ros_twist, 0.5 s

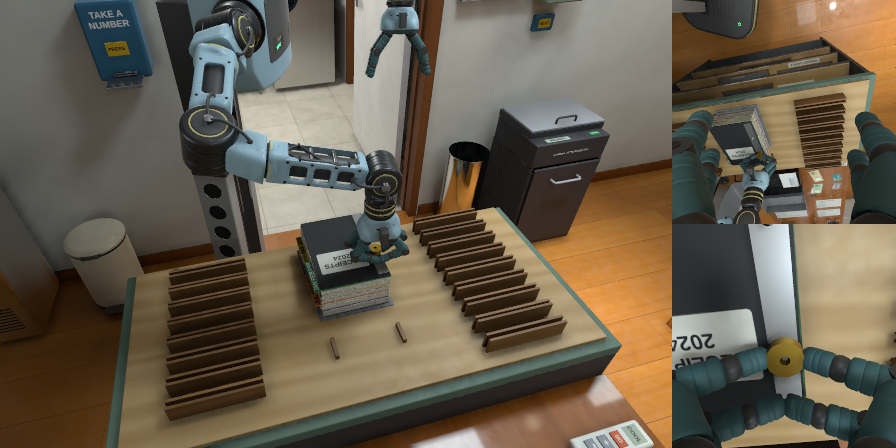R 415 -443 103, 0 0 -100, 95 32 0, 18, tips 19 -16 109, 19 18 108, -19 6 103, -19 -6 103. L 418 -71 372, 5 -23 -97, 97 23 0, 112, tips 19 66 131, 19 -66 131, -19 -66 131, -19 66 131. Base. Camera 449 -1105 768, -14 75 -65, 99 16 -2

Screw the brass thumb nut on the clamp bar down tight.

right_twist: {linear: {x: -0.035, y: 0.017, z: 0.000}, angular: {x: -0.01, y: 0.00, z: -2.23}}
right_gripper: {position: 0.003}
right_thumb: {thumb_x: 0.000, thumb_y: 0.000, thumb_z: 0.000}
right_index: {index_x: 0.000, index_y: 0.000, index_z: 0.000}
right_middle: {middle_x: 0.000, middle_y: 0.000, middle_z: 0.000}
right_ring: {ring_x: 0.000, ring_y: 0.000, ring_z: 0.000}
left_twist: {linear: {x: 0.000, y: 0.000, z: 0.000}, angular: {x: 0.00, y: 0.00, z: 0.00}}
left_gripper: {position: 0.112}
left_thumb: {thumb_x: 0.000, thumb_y: 0.000, thumb_z: 0.000}
left_index: {index_x: 0.000, index_y: 0.000, index_z: 0.000}
left_middle: {middle_x: 0.000, middle_y: 0.000, middle_z: 0.000}
left_ring: {ring_x: 0.000, ring_y: 0.000, ring_z: 0.000}
cmd_vel: {linear: {x: 0.000, y: 0.000}, angular: {z: 0.000}}
